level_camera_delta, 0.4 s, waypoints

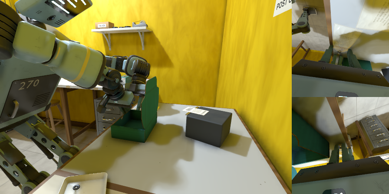R -82 251 661, 24 82 53, -91 0 41, 10. L -63 253 703, -19 88 -43, 92 0 -40, 45. Base. Camera 1028, 0 26 96, 100 0 0

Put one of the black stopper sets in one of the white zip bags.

R503500507500500500499 L499501500500500501499 B500500500
